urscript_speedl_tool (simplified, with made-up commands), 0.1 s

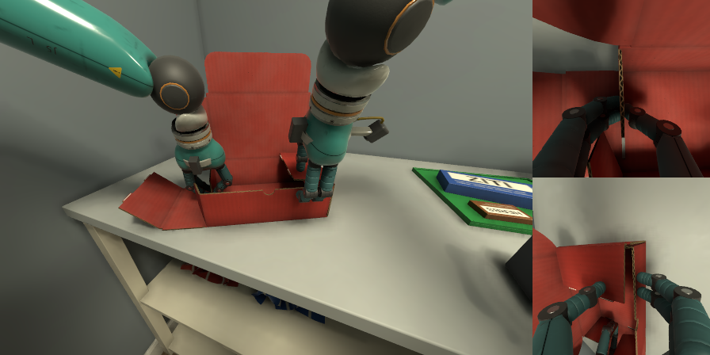R 71 157 292, -6 88 47, 8 48 -87, 42, tips 0 -30 144, 12 29 146, -12 29 146. L -125 224 355, -1 94 34, 100 -1 5, 0, tips 0 7 144, 12 -7 144, -12 -6 146. Base. Head 0 28. Camera 1067, 0 47 88, 100 0 0

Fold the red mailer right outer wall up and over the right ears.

right: speedl(in_tool([-0.003, -0.007, 0.004, 0.00, 0.00, 0.00]), a=5)
right: rq_move(172)
right: set_thumb([0.000, 0.000, 0.000])
right: set_index([0.000, 0.000, 0.000])
right: set_middle([0.000, 0.000, 0.000])
left: speedl(in_tool([0.000, 0.000, 0.000, 0.00, 0.00, 0.00]), a=5)
left: rq_move(254)
left: set_thumb([0.000, 0.000, 0.000])
left: set_index([0.000, 0.000, 0.000])
left: set_middle([0.000, 0.000, 0.000])
set_base([0.000, 0.000, 0.00])
set_head([0.00, 0.00])
